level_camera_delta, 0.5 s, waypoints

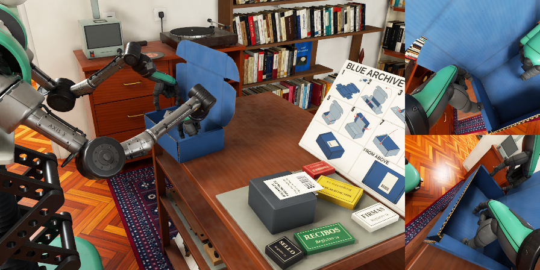R -53 551 1015, 11 99 8, -51 -1 86, 47, tips 16 6 122, 17 92 125, 6 43 74, -10 40 66, -22 39 60. L -133 478 1170, 0 100 -1, -85 0 -52, 42, tips 15 -7 125, 15 -84 126, 6 -43 74, -10 -40 66, -21 -39 60. Base. Camera 1298, -1 46 89, 100 2 0

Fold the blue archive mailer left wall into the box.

R499409499500514499506t500494500i498495501m500500500r499500500l501500500 L499518500499500505505t501500499i502492500m500500500r500500499l500500500 B500500500
